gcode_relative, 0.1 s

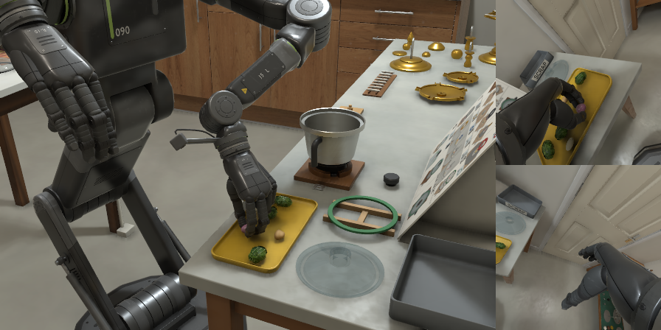R 424 -380 320, 0 0 -100, 100 0 0, 96, tips 15 -12 123, 21 106 124, 4 106 125, -13 107 122, -28 104 102. L 422 -68 19, 0 0 -100, -96 27 0, 15, tips 15 -33 124, 23 -64 125, 6 -62 125, -9 -40 60, -21 -40 55. Base. Camera 991 -700 584, -59 67 -46, 76 65 -3

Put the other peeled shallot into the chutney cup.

T2 G91 G1 X-0.2 Y0.2 Z5.9 A0.0 B0.0 C0.0 S0.2
T2 M100 (ring) 0.1 -0.9 -1.6
T2 M100 (little) -0.1 -1.1 -1.9
